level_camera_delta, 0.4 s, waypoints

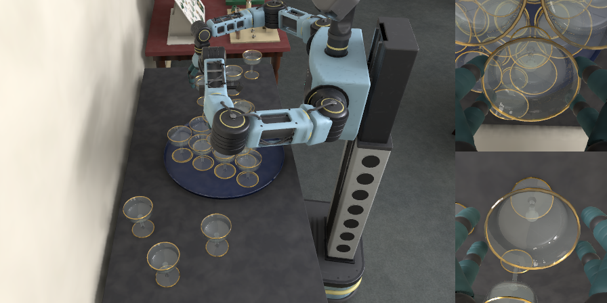R -109 972 1459, 0 100 0, -95 0 -30, 90, tips 19 -53 131, 19 53 131, -19 53 131, -19 -53 132. L -49 861 1079, -1 100 0, 7 0 -100, 71, tips 18 44 131, 19 -43 132, -19 -43 131, -19 43 132. Base. Camera 1080, -1 69 73, 100 1 0

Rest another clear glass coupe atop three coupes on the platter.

R500504500500501500501t500499500i500500500m500501500r500499500 L500504500500501499486t500491500i500514500m500514499r500486500 B500500500
